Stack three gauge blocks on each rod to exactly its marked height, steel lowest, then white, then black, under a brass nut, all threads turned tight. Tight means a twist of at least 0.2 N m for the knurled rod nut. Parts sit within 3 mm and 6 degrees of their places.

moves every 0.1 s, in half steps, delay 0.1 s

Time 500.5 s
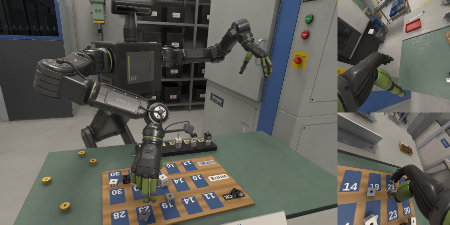C520 R490606369500600501481501402034t515522624i523571625m507571625r490540566l479539560e424529391 L598536488500600500429500570096t515512623i521394624m504394625r487393622l472396602e572522573

R481506462
R490504484500502500500
hold
hold
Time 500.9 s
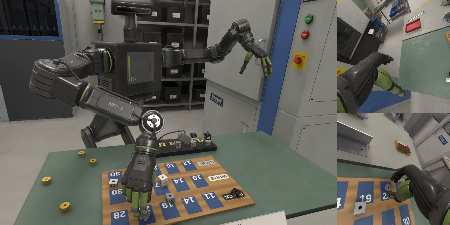C520 R486608362500600500477500403034t515522624i523571625m507571625r490540566l479539560e421529391 L598536488500600500429500570096t515512623i521394624m504394625r487393622l472396602e572522573

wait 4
R499496502
hold
hold
hold
R500508500
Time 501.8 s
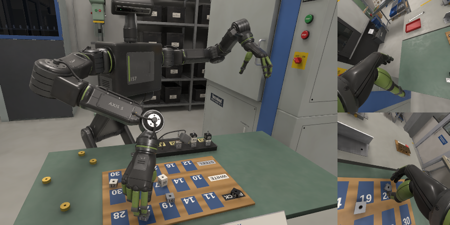C520 R487608362500600500477500403034t515522624i523571625m507571625r490540566l479539560e422529391 L598536488500600500429500570096t515512623i521394624m504394625r487393622l472396602e572522573

R498518499
R496524498
R498526499t500505500i500495500m500495500
R497524501i500490500
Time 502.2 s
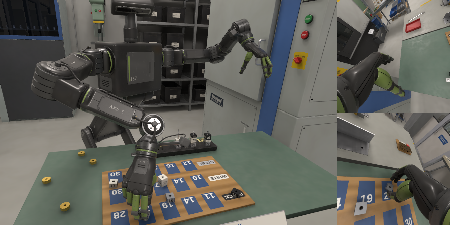C520 R486612362500600500477500403034t515522624i523571625m507571625r490540566l479539560e423531391 L598536488500600500429500570096t515512623i521394624m504394625r487393622l472396602e572522573

R499518502t500505500m500495500
R499510502t500504500i500496500m500495500
Rt500501500i500501500m500495500
Rt501506499i500498499m500498499r500500499l500500499
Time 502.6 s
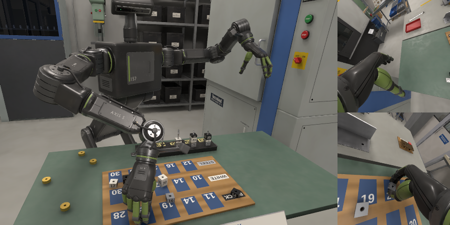C520 R487615362500600500477500403022t514527624i524563625m507565625r490540566l479539560e423533391 L598536488500600500429500570096t515512623i521394624m504394625r487393622l472396602e572522573

Rt502513496i499493498m499495497r500500497l500500498
Rt502519494i499491497m499493496l501500497
Ri499492498r500500497
R498498499i499492498m500493498r500500497l501501497
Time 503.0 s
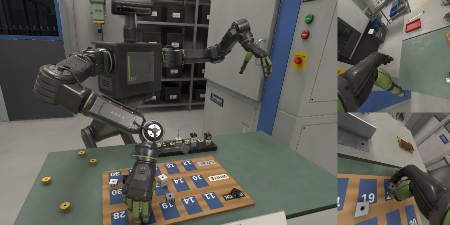C520 R487616362500600500477500403019t515528624i524562625m506564624r490540564l479539558e423533392 L599536488500600500429500570096t515512623i521394624m504394625r487393622l472396602e572522573

R497488501r500500497
R497474505i499491498r500500497l500500498
R502460532498496499500m499492497r500500497l500500498
R505454563500490500500e492472498
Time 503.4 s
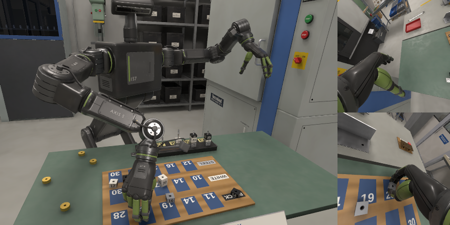C520 R487613362500600500477500403019t515529624i524563625m507564625r490540561l479540555e423532391 L599537488500600500429500570096t515512623i521394624m504394625r487393622l472396602e572522573

R507456581500486500500i498491497r500501497l500501498
R509460591499484502500
R511466597499484502500
R512470597500484500500m500492497r499501499l500501499
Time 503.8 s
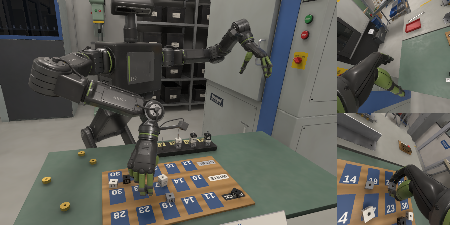C520 R489603381500600499488499401019t515529624i523563625m506564625r490541557l479540552e422527391 L598536488500600500429500570096t515512623i521394624m504394625r487393622l472396602e572522573

R512474599500484500500e528490502
R512474599502484501500e538490503
R512476599502484501500r500502499l500501499e547492505
R511478601500484500500e553496506
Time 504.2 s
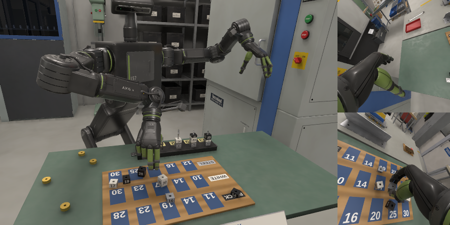C520 R491598400500600499499499400019t515529624i523563625m506564625r490541557l478541551e428525392 L598536488500600500429500570096t515512623i521394624m504394625r487393622l472396602e572522573

R511480601500484500500e562500510
R511482601502482501500e570498516
R511484601502482501500e582482524
R512486599500484500500e594464535
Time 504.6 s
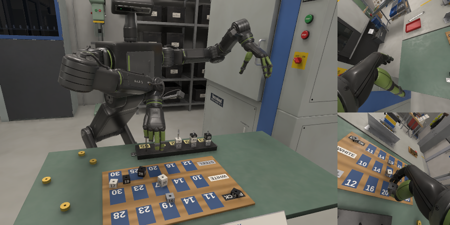C520 R494594422500600500512500401019t515529624i523563625m506564625r490543556l478542551e441525394 L599536488500600500429500570096t515512623i521394624m504394625r487393622l472396602e572522573

R510490598500484500500e596468545
R509496591500484500500e588474548
R505504567502488501500e568480547
R503510539502494501500e541490529
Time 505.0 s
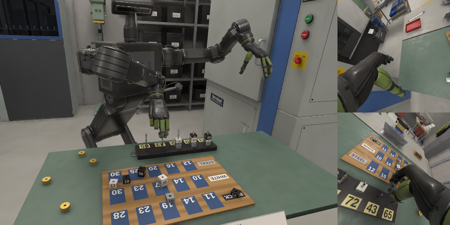C520 R497592443500600499524499403019t515529624i523563625m506564625r490543556l478542551e462519404 L599536488500600500429500570096t515512623i521394624m504394625r487393622l472396602e572522573

R499506515
R498500504
hold
hold
